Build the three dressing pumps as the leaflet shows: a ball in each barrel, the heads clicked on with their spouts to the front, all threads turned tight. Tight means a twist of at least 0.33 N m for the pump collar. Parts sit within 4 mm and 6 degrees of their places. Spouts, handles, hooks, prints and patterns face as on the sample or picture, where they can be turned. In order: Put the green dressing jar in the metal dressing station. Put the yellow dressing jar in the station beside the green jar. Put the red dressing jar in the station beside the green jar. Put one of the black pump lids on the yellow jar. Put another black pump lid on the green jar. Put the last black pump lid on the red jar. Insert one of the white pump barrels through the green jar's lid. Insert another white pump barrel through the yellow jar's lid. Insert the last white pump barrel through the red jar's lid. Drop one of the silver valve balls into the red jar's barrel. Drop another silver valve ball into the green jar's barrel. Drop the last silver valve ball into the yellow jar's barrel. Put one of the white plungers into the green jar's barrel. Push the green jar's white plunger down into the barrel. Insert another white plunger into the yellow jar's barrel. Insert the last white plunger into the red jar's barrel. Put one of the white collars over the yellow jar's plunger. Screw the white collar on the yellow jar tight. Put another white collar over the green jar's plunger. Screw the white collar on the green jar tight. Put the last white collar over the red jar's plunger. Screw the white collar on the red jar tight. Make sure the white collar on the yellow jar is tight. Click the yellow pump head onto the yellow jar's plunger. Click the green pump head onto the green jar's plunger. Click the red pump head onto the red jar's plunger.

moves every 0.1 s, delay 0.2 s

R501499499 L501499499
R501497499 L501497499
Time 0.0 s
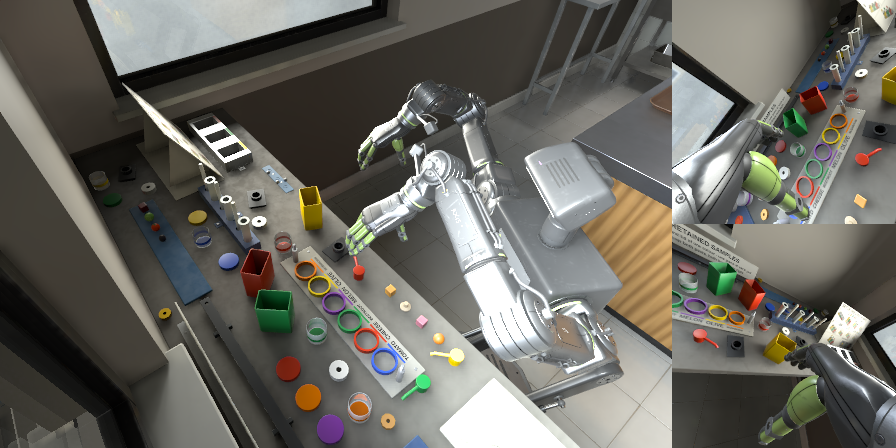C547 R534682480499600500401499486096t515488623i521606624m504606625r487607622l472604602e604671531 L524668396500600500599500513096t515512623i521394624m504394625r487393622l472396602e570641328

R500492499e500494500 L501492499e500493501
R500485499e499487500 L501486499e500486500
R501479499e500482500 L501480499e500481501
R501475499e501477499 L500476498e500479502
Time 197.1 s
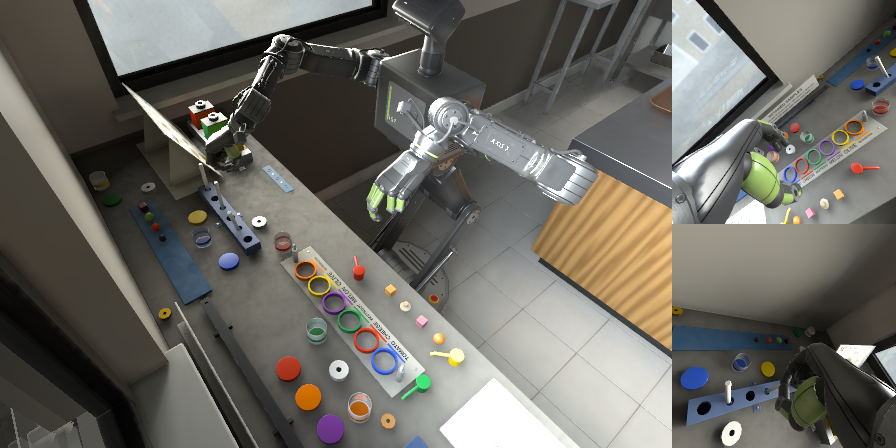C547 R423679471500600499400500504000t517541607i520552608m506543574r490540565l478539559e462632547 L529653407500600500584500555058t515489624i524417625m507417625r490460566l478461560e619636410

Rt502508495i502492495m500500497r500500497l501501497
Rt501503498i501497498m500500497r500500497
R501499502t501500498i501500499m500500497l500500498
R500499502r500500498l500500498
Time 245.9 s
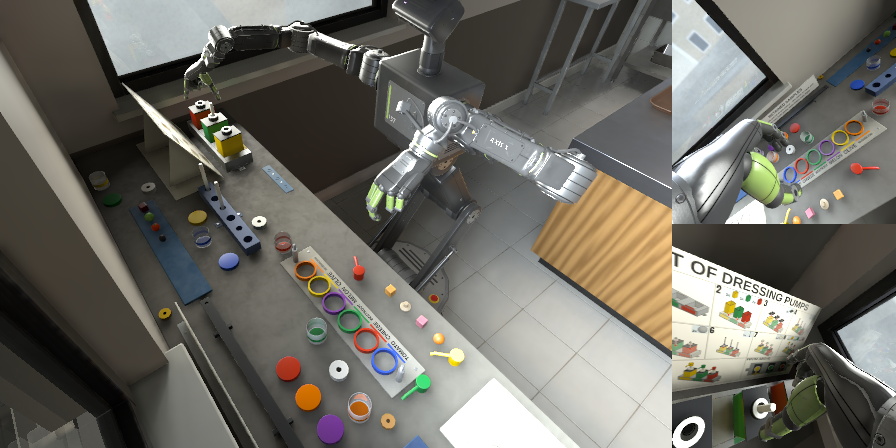C547 R381685576500600500400499502068t516491624i516604624m506544574r490540567l479540560e468651619 L529653407501600500584500555058t515489624i524417625m507417625r490460566l478461560e619636410

R511501469t499504500i499496500m500499500r500500499l501500500
R511501470500501500500i499496500m500499500l501500500
R511502469t500497498m500500501r500500501l500500501
R511503470t500501499i500497499m500501500
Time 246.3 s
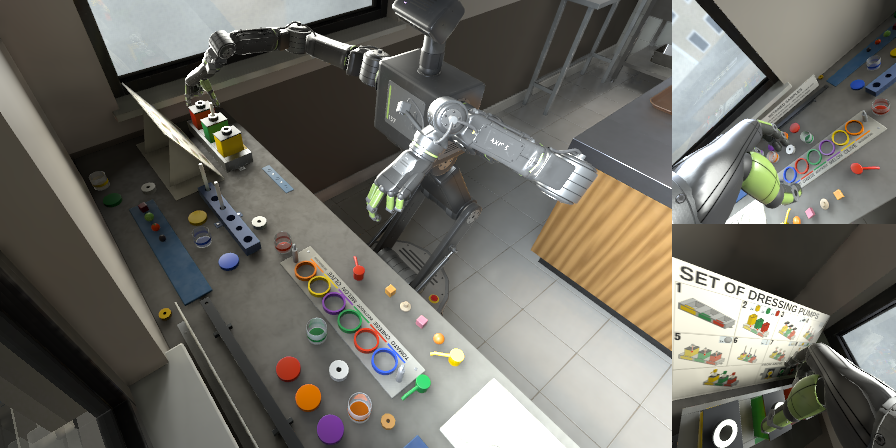C547 R385684563499600500400499502054t515500626i515595627m506544574r490540565l479539559e465651614 L529653407501600500584500555058t515489624i524417625m507417625r490460566l478461560e619636410

R510503470t500504500e493496485
R510503469t500505500i500496500
R510502469t500505499i500497499
R511503470t500505497i500495495
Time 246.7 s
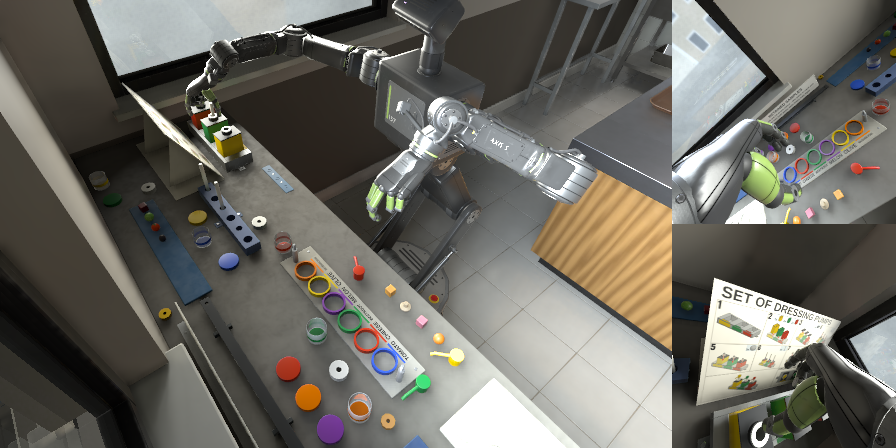C547 R389686550500600500400500503054t515499624i515592625m506544574r490540566l479539560e462650608 L529653407501600500584500555058t515489624i524417625m507417625r490460566l478461560e619636410

R511503470t500506495i500495496
R510503470t501513501i501488500m500500498r500500498l500500498
R510503470t500499500i500499497m500499500r500501500l500500499
R510503470500501500500t500501494i500499492e494496476
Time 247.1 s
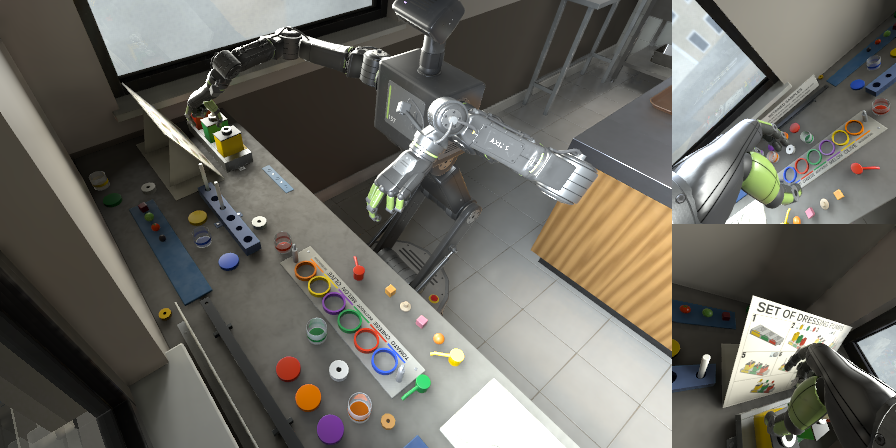C547 R393688536500600500400500503044t515506622i515586621m506544574r490540566l479539560e458649600 L529653407501600500584500555058t515489624i524417625m507417625r490460566l478461560e619636410

R510503470t499498492m500500501r500500501l500500501
R510502470t499502491i500499492
R511503471t500503492i501496493
R511503471499500500500t501505492i501496494
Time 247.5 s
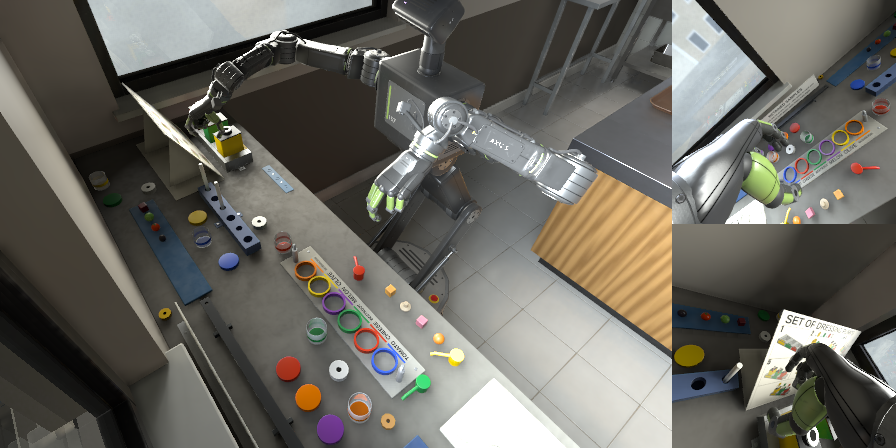C547 R397690522500600500400500504037t515510617i515582615m506543574r490541566l478539559e456648590 L529654407501600500584500555058t515489624i524417625m507417625r490460566l478461560e619636410

R510503471t501505494i501496497
R509503470t500504497i500496499
R510503470t500505499i500496500e499497470
R510504470t500505500i500495500
